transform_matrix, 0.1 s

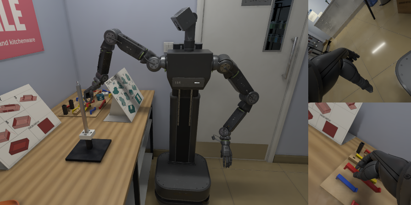R 89 -680 887, 31 4 -95, 13 -99 0, 9, tips 13 29 105, 18 50 106, 3 50 107, -8 34 55, -18 33 50. L 170 268 493, 0 0 -100, -100 0 0, 81, tips 13 10 103, 18 -89 104, 3 -90 105, -11 -90 102, -24 -88 86. Base. Camera 1235 -92 1386, -91 -10 -39, -10 99 -2
right matrix: 0.942 0.133 0.309 0.089 0.128 -0.991 0.038 -0.680 0.311 0.004 -0.950 0.887; gripper: 0.009; thumb: 0.013 0.029 0.105; index: 0.018 0.050 0.106; middle: 0.003 0.050 0.107; ring: -0.008 0.034 0.055; little: -0.018 0.033 0.050
left matrix: 0.000 -1.000 -0.001 0.170 -1.000 0.000 -0.001 0.268 0.001 0.001 -1.000 0.493; gripper: 0.081; thumb: 0.013 0.010 0.103; index: 0.018 -0.089 0.104; middle: 0.003 -0.090 0.105; ring: -0.011 -0.090 0.102; little: -0.024 -0.088 0.086
base: 0.000 0.000 0.000

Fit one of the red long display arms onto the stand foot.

right matrix: 0.907 0.312 0.281 0.122 0.299 -0.950 0.088 -0.684 0.295 0.004 -0.956 0.931; gripper: 0.000; thumb: 0.014 0.035 0.104; index: 0.018 0.047 0.105; middle: 0.004 0.045 0.105; ring: -0.008 0.034 0.056; little: -0.018 0.033 0.051
left matrix: 0.000 -1.000 -0.001 0.171 -1.000 0.000 -0.001 0.268 0.001 0.001 -1.000 0.493
